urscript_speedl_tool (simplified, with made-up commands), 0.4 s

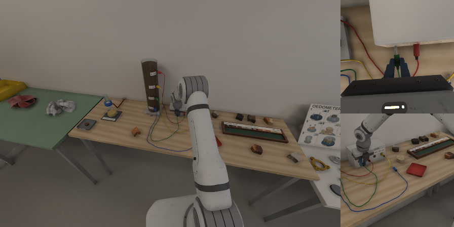R 60 702 760, 6 96 29, 98 -1 -19, 14. Camera 755, 0 67 74, 100 0 0

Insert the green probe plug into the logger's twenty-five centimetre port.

speedl(in_tool([0.039, -0.001, 0.013, 0.00, 0.00, 0.00]), a=5)
rq_move(255)
